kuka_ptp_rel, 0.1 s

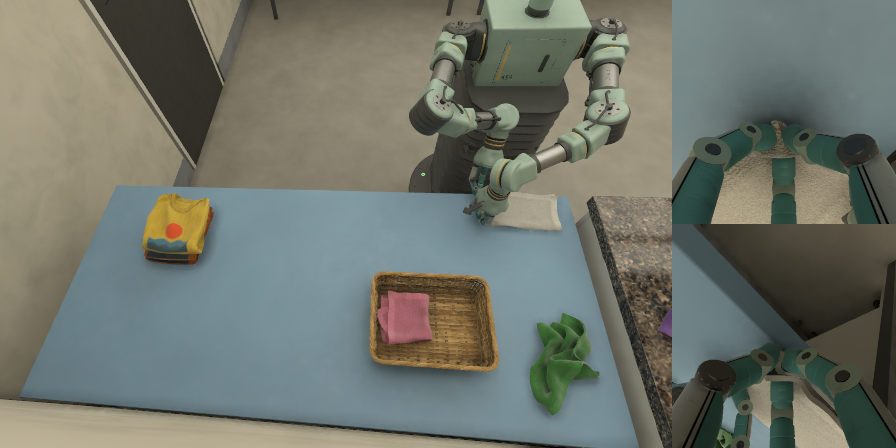R joints 97 20 -120 138 -163 108 165, 412 -109 814, 50 -10 -86, -20 95 -23, 6, tips 0 -10 150, 4 3 148, -16 7 144. L joints 93 -9 -107 59 -104 93 -81, 518 -112 816, -5 0 -100, -49 -87 3, 5, tips 0 6 145, 7 -8 147, -13 -8 142. Torso joints 280. Base. Camera 1139 -461 1835, -49 -10 -87, -8 99 -7

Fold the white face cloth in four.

R: PTP_REL {A1 0.26, A2 0.15, A3 0.18, A4 0.26, A5 0.24, A6 0.09, A7 -0.09}
R: GRIP(0.0)
L: PTP_REL {A1 0.10, A2 0.04, A3 0.06, A4 0.36, A5 -0.03, A6 -0.01, A7 0.32}
L: GRIP(31.3)
